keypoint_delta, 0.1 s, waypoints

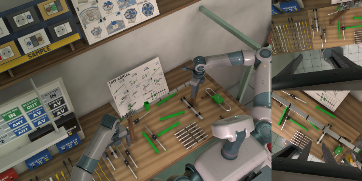R 283 1404 1124, -2 100 -2, 56 3 83, 46. L -181 1297 683, 0 100 0, 85 0 53, 128. Base. Camera 1666, -5 77 64, 100 6 0

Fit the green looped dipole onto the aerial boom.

R536520516493501494514500508 L500500500499501500499500500 B500500500
